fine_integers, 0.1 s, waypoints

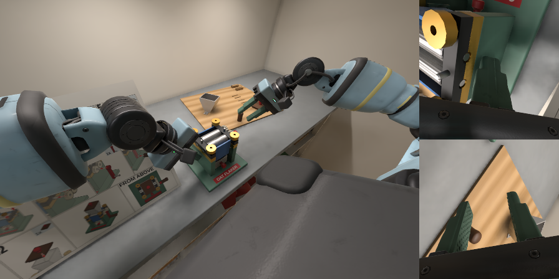R 426 -441 98, 53 40 -75, 46 60 65, 42. L 407 -196 76, -5 -57 -82, 6 82 -57, 0. Base. Head -42 44. Camera 191 -54 386, 54 -48 -69, -67 -75 0
42603,-44091,9804,9246,24556,8459,4178,40726,-19596,7606,-1166,-29699,9274,0,0,0,0,-7297,7671

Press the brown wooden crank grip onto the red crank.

44978,-48851,8189,2209,23979,409,4178,40772,-19736,7641,-1249,-29547,9330,21,7,37,11,-7373,7666
